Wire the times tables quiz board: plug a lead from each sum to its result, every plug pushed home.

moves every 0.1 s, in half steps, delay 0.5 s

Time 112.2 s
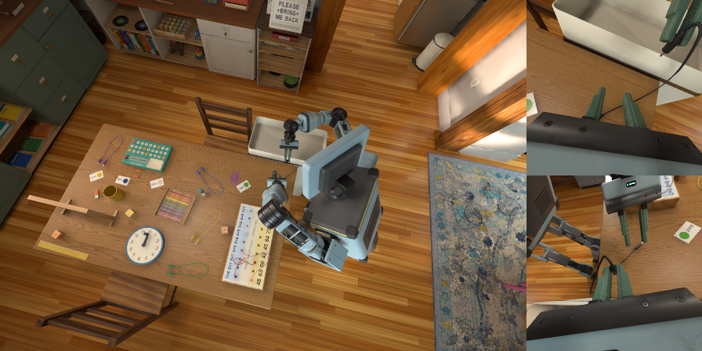C570 R548814391497571429400500504011e623782452 L532829372499571571600499503032e520725294

R478508505 L491504489500434500500e474568524
R478508505 L493504488500432500500e472580526
R479508507 L493504488500432500500e483578530
R483508504 L494506487500434500500e487584529
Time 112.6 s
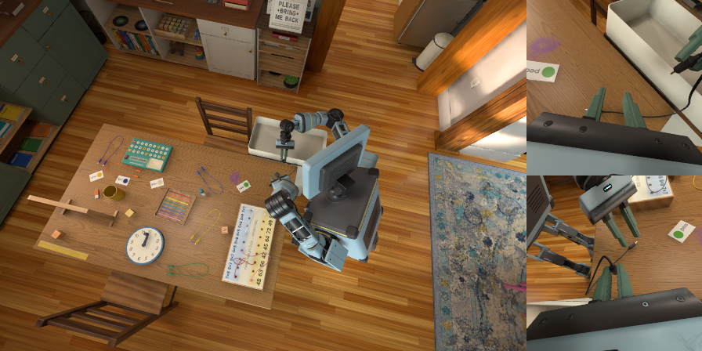C570 R543816392497571429400500504011e618783451 L529830371468570563589499545032e525726303

R485506504 L494504487500434500500e489588525
R485506504 L496504485500434500500e498582525
R485504504 L497504487498436501500e508570525
R487504503 L500504487498440501500e509566521
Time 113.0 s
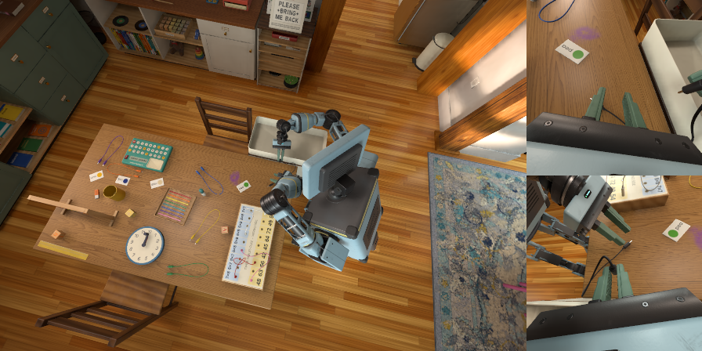C570 R537818393497571430400500504011e614784449 L527831369440571537552499586032e520740308

R488506502 L501508489500448500500e508562516
R488502502 L500512490501458502500e510544512
R490502503 L498530491501476502500e508538509
R493504504 L498544494e504532505
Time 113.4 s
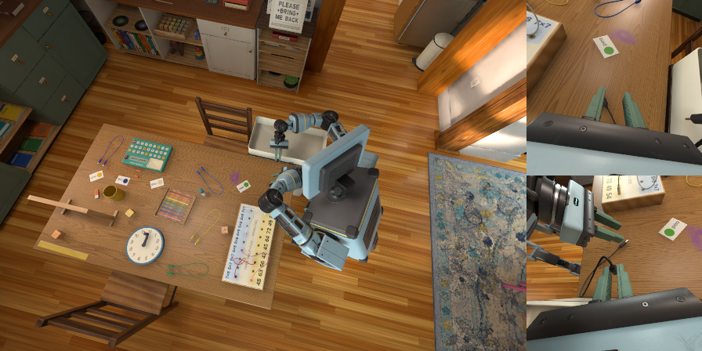C570 R534820394497571429400500504011e611785448 L526832366430571504505500600032e518758314

R496504501 L500534497500500500500
L500510500
R500500500
hold
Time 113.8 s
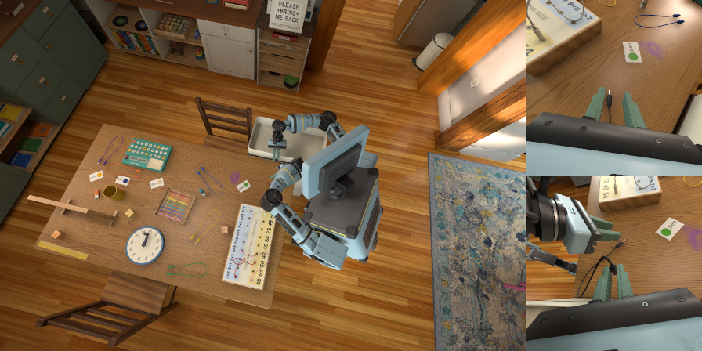C570 R531821395497571430400500504011e609786448 L527833364433571478469500595032e520770318

L500504500500498500500
L496522501500490500500
L492544499500482500500
L492550499500484500500e511546504
